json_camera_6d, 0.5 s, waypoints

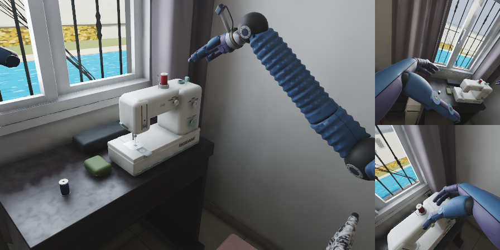R 24 -235 917, -84 44 32, 18 -33 93, 58, tips 15 6 144, 24 78 142, 6 78 142, -9 32 71. L -224 -82 256, 32 9 94, 89 31 -33, 116, tips 15 27 139, 23 -111 142, 6 -111 142, -11 -111 137. Camera 623, 7 -89 -45
{"right": {"position": [0.024, -0.235, 0.917], "rotation": [-0.516, -0.834, -0.197, 0.184, -0.333, 0.925], "gripper": 0.058, "thumb": [0.015, 0.006, 0.144], "index": [0.024, 0.078, 0.142], "middle": [0.006, 0.078, 0.142], "ring": [-0.009, 0.032, 0.071]}, "left": {"position": [-0.224, -0.082, 0.256], "rotation": [0.325, -0.946, -0.023, 0.890, 0.314, -0.331], "gripper": 0.116, "thumb": [0.015, 0.027, 0.139], "index": [0.023, -0.111, 0.142], "middle": [0.006, -0.111, 0.142], "ring": [-0.011, -0.111, 0.137]}}

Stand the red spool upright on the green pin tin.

{"right": {"position": [-0.022, -0.214, 0.999], "rotation": [-0.540, -0.764, -0.353, 0.048, -0.446, 0.894], "gripper": 0.058, "thumb": [0.015, 0.005, 0.143], "index": [0.024, 0.078, 0.142], "middle": [0.006, 0.078, 0.142], "ring": [-0.009, 0.032, 0.071]}, "left": {"position": [-0.224, -0.082, 0.256], "rotation": [0.325, -0.946, -0.024, 0.890, 0.314, -0.331], "gripper": 0.116, "thumb": [0.015, 0.027, 0.139], "index": [0.023, -0.111, 0.142], "middle": [0.006, -0.111, 0.142], "ring": [-0.011, -0.111, 0.137]}}
